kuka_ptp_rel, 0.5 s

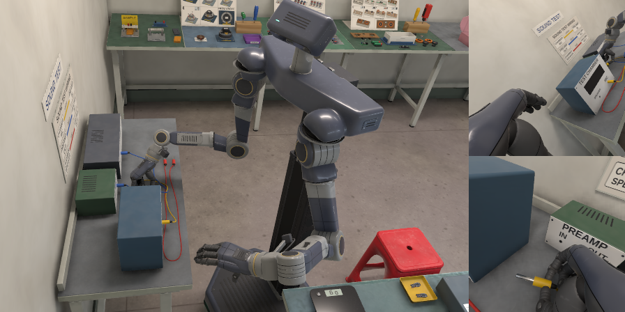R joints 48 7 -22 81 41 -65 -28, 472 -260 28, 0 42 -91, 100 0 0, 2, tips 18 34 106, 19 58 108, 6 45 63, -10 43 57, -22 42 51. L joints 85 32 -49 98 88 -94 -61, 421 311 256, 27 -34 -90, -56 71 -44, 96, tips 15 12 123, 21 -106 124, 4 -106 125, -13 -107 122, -28 -104 102. Torso joints 683. Base. Camera 765 918 1198, -39 -68 -62, -89 44 9

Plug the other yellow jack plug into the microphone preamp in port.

R: PTP_REL {A1 -0.25, A2 -0.97, A3 0.26, A4 1.34, A5 -1.36, A6 1.22, A7 3.93}
R: GRIP(0.0)
R: SET_thumb({thumb_x -0.1, thumb_y 4.8, thumb_z -1.8})
R: SET_index({index_x 0.2, index_y -4.6, index_z -2.2})
